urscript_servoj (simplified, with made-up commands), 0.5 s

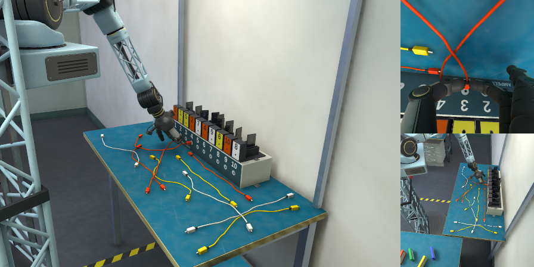R joints -38 83 -25 93 2 -14 -37, 775 143 851, 49 -15 -86, 29 96 0, 6, tips 0 -16 158, 30 95 176, 0 13 160, -30 95 176. Torso joints 842. Camera -370 -868 1493, 74 56 -37, 61 -79 4
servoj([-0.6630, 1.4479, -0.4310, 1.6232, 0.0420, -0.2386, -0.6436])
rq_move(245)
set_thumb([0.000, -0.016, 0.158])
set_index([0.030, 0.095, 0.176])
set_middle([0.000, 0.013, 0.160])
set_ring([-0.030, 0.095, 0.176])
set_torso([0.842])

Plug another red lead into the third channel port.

servoj([-0.6273, 1.4489, -0.4248, 1.5823, 0.0188, -0.2126, -0.6513])
rq_move(255)
set_thumb([0.000, -0.008, 0.153])
set_middle([0.000, 0.001, 0.154])
